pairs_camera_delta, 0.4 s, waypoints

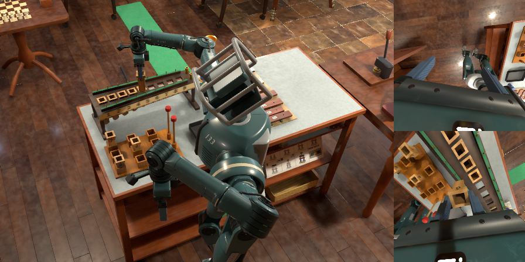R -265 -274 2024, -2 71 70, -9 -70 71, 41. L -102 208 1288, -2 70 71, -9 -71 70, 110. Base. Camera 1577, 2 -70 -71

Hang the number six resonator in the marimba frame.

R: position x=+36 y=-48 z=+68 rotation rx=+0.9 ry=-14.4 rz=-14.2 grip=-10 | L: position x=+0 y=+0 z=+0 | base forward=+1 left=+0 turn_left=+0.0
